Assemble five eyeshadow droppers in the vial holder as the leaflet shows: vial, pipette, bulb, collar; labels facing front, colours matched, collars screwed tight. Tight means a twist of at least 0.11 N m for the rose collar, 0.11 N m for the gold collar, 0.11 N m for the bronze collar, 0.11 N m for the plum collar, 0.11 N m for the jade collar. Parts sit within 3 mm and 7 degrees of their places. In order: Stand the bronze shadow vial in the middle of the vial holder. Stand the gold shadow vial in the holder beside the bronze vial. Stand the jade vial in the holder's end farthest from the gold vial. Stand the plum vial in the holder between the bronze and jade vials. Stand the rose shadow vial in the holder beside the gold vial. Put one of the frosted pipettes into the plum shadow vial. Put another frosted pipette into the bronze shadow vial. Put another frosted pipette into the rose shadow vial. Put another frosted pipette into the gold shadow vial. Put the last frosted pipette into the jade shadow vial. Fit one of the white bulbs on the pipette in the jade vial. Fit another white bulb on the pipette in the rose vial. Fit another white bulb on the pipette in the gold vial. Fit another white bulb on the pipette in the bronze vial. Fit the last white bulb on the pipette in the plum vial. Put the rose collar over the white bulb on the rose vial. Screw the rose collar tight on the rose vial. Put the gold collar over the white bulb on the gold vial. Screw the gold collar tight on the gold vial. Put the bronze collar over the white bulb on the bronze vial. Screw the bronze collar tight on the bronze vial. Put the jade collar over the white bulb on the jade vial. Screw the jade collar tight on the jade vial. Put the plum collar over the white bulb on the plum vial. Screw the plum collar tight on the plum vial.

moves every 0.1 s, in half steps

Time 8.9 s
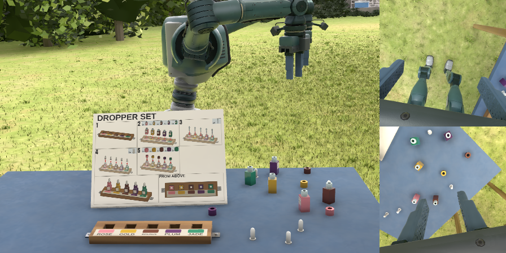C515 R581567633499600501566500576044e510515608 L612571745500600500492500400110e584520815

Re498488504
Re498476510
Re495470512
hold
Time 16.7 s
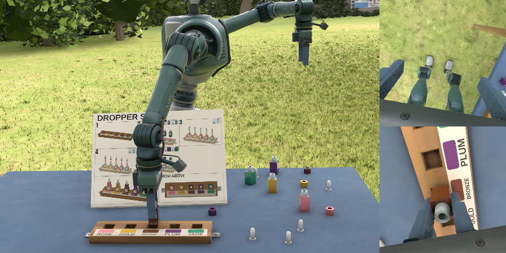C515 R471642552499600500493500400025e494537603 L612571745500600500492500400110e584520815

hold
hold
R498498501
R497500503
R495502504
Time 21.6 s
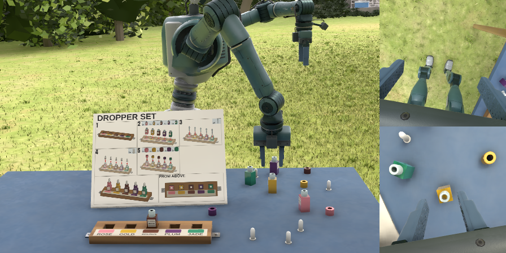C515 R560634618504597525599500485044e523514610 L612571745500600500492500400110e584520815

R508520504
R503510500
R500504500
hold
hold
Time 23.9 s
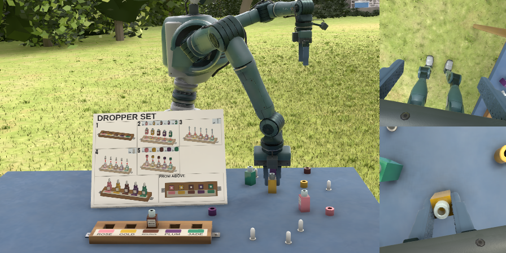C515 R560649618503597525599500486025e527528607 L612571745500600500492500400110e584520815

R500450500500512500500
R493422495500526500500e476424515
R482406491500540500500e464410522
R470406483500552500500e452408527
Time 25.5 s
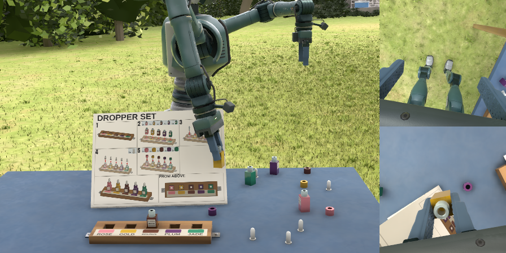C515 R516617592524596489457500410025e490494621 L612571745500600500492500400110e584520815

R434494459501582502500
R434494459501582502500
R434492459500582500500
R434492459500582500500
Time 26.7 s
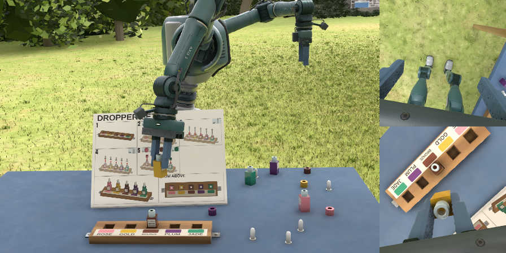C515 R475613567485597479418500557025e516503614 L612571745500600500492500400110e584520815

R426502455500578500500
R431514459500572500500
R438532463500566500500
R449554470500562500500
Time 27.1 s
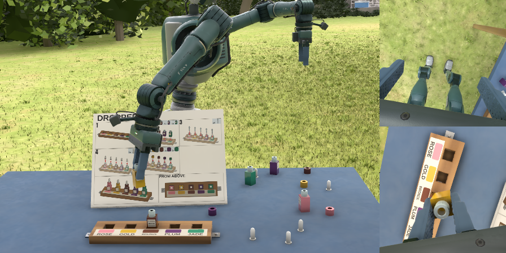C515 R459618557476597491463500593025e519521607 L612571745500600500492500400110e584520815

R461574475500560500500
R472588482500556500500
R483592489498550501500
R491576495497536500500
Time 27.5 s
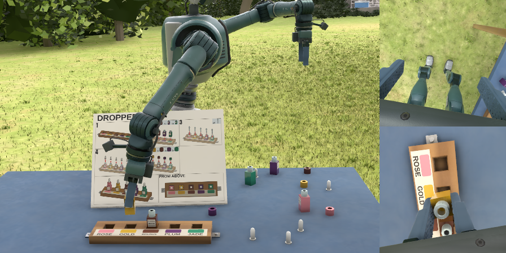C515 R454636554474596501500499600025e507538603 L612571745500600500492500400110e584520815

R497556497497524500500
R500530497
R502510499500504500500
hold
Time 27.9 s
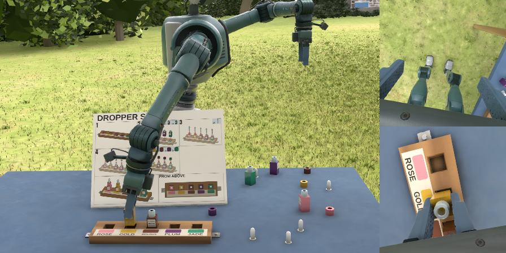C515 R454641554474597502508500600025e502543602 L612571745500600500492500400110e584520815

hold
hold
R498504501
R498508501
R498510501
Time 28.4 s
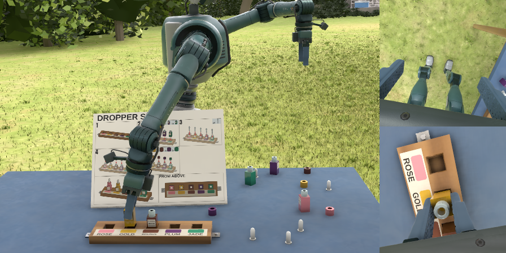C515 R453643554474597502508500600025e501544602 L612571745500600500492500400110e584520815

R500510500
R500512500
R500512500
R500512500
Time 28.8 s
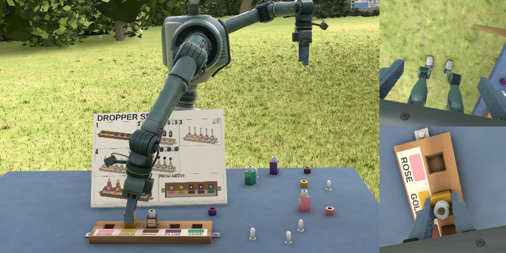C515 R453645554474597502508500600025e500545603 L612571745500600500492500400110e584520815

R500510500
R500510500
R500510500
R500508500
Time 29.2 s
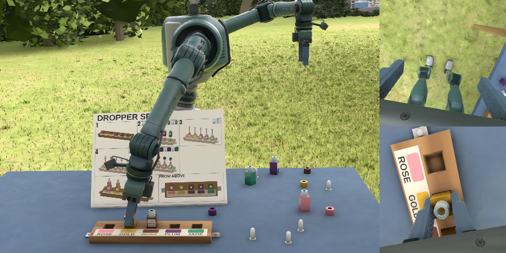C515 R453647554474597502508500600025e498546603 L612571745500600500492500400110e584520815

hold
hold
R502500499500500500513
hold
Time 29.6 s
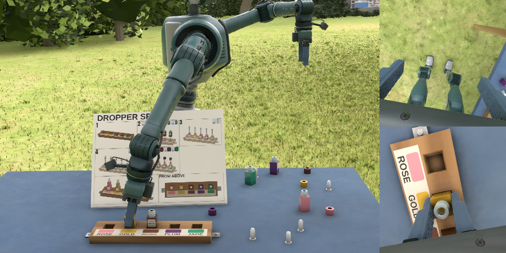C515 R454648554474597502508500600026e498547603 L612571745500600500492500400110e584520815

hold
hold
R500498500500500500506
R500482500
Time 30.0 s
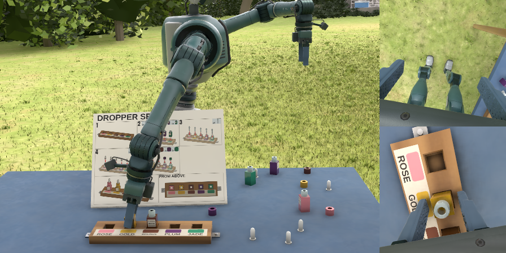C515 R454647554474597502508500600044e498547603 L612571745500600500492500400110e584520815

R501460502
R501444502e533460499 Le500500500
R503442500
R514454498
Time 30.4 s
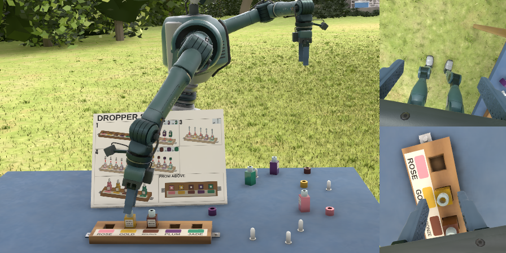C515 R454636554474597502508500600044e504540602 L612571745500600500492500400110e584520815

R530468496
R563480491500500503500
R598484486500496506500
R614488490501482507500e550460510
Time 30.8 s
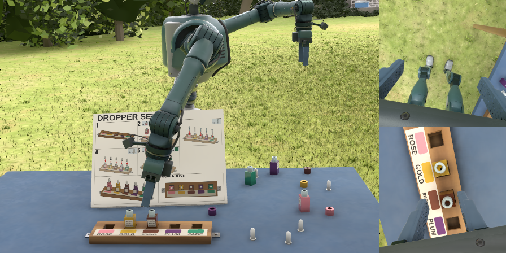C515 R470632552472596501505501600044e512534603 L612571745500600500492500400110e584520815

R615492500501466504500
R608496516500452500500
R599496531500442500500
R591496546502432499500
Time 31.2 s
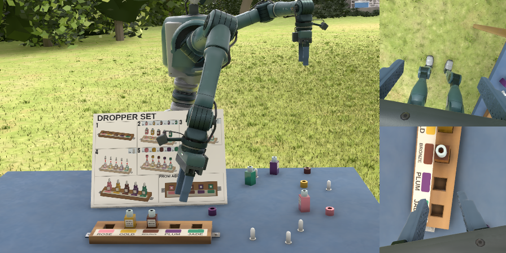C515 R492631556472596491469500595044e522523607 L612571745500600500492500400110e584520815

R583496556502428496500
R573496562503426495500
R567498567505424493500
R559498568509424492500
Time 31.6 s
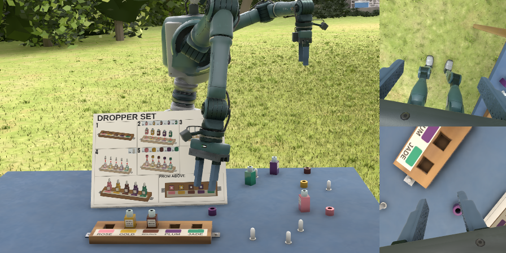C515 R505630567482597482429500570044e524511612 L612571745500600500492500400110e584520815

R557498567512424493500
R555498569515424493500
R555498571516424494500
R552498574519424497500
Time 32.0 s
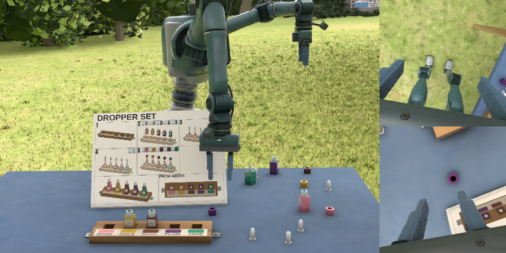C515 R517630582497599486402500521044e517504614 L612571745500600500492500400110e584520815

R552498574523424499500
R552498577525426502500
R550498581525428505500
R549500589525432511500
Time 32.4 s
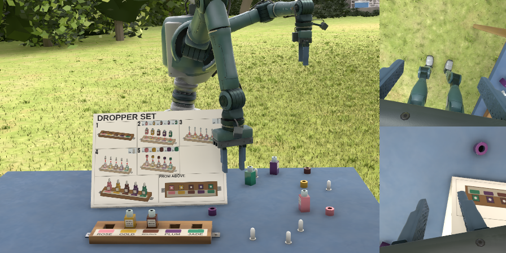C515 R529629600498600504408500461044e517502615 L612571745500600500492500400110e584520815

R550500597523436512500
R546500605522444513500
R546500610519456513500
R540508610513474512500
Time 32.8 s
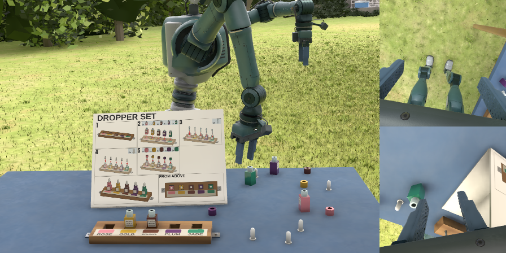C515 R539629622485598515428500430044e530502619 L612571745500600500492500400110e584520815

R536518605509490508500
R527524582
R517526548503502500500
R508524519
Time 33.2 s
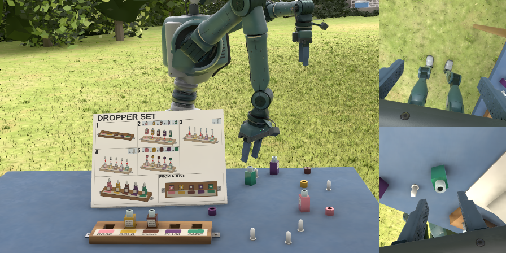C515 R544634637481597518430499429044e544506624 L612571745500600500492500400110e584520815

R505518506
R501510502
hold
hold
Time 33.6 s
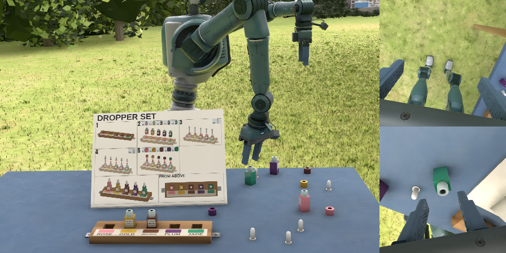C515 R544636637482597518430500429044e546508624 L612571745500600500492500400110e584520815

hold
R499520498
R497540500500498500500
R496550501
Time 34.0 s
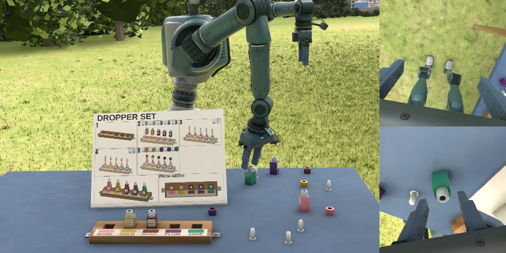C515 R544641637481597518430500428044e548512623 L612571745500600500492500400110e584520815

R497548500
R500540500
R500528500
R500514500
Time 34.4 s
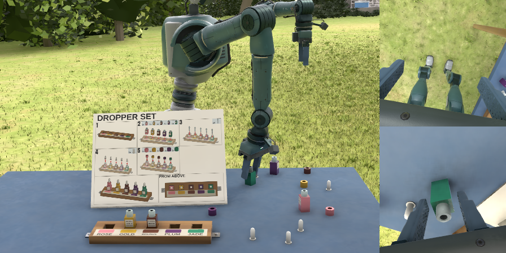C515 R544649637481597518430500428044e551520622 L612571745500600500492500400110e584520815

hold
R500500500
R500500500500500500472
hold
hold
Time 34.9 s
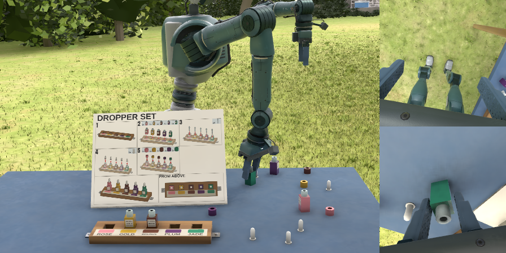C515 R544649637481597518430500428030e551521622 L612571745500600500492500400110e584520815

hold
hold
hold
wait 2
R499480498
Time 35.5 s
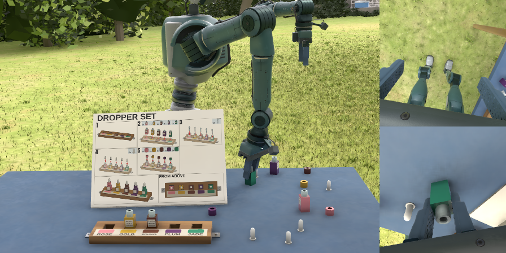C515 R544649637482597518430500428025e551521622 L612571745500600500492500400110e584520815

R499460496500496500500
R495446481500488500500
R488440463500480500500
R479440434500468500500
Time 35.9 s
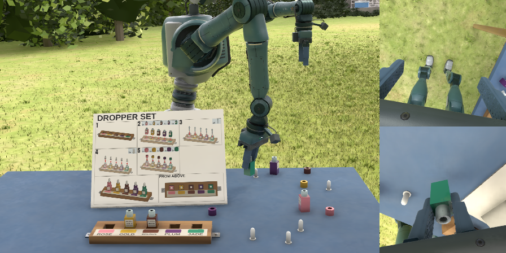C515 R542637632480597516438501421025e545511622 L612571745500600500492500400110e584520815

R469444411498452501500
R462452399498440501500
R459460396498434501500
R457466395498428501500
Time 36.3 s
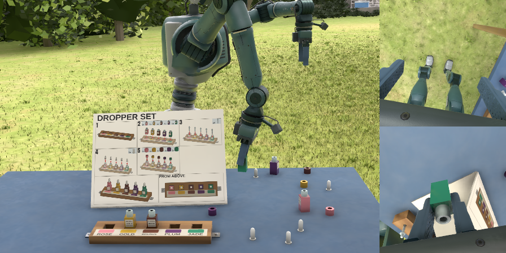C515 R534628611475597506477500403025e531503619 L612571745500600500492500400110e584520815

R457470395498424501500
R455474400498422501500
R453478401498420501500
R452482402498420501500
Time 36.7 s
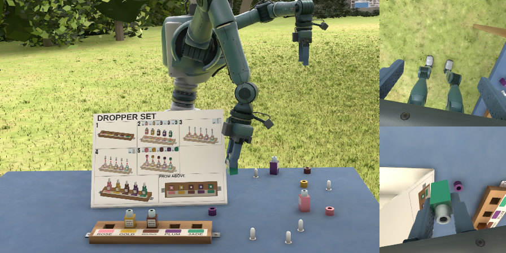C515 R524623590476597492533500406025e518501616 L612571745500600500492500400110e584520815

R450486403498420501500
R446492404498422501500
R444498406498424501500
R442504403498424501500
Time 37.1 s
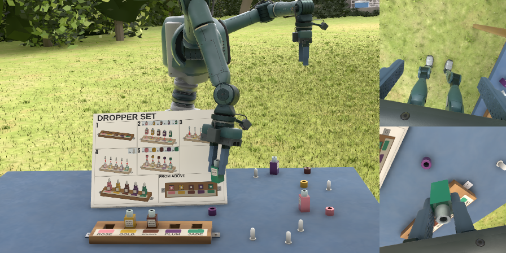C515 R514622573483597481574500433025e504503614 L612571745500600500492500400110e584520815

R440512404498428501500
R442528413498436501500
R448544426500446500500
R462560446500458500500
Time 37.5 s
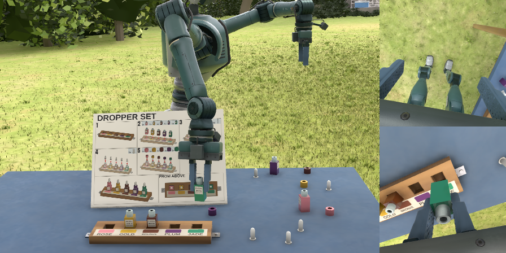C515 R503627555493597476596500473025e489514610 L612571745500600500492500400110e584520815

R475568464498468501500
R489562481498476501500
R495548491498484501500
R500526497
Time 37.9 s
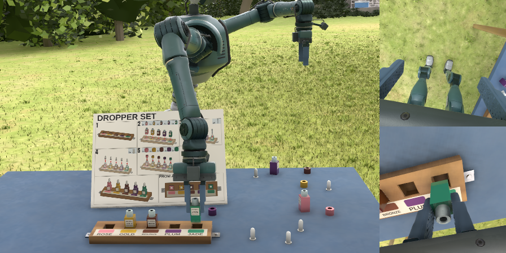C515 R499641549497597474600501492025e487526606 L612571745500600500492500400110e584520815

hold
hold
hold
R500500500
R502502499
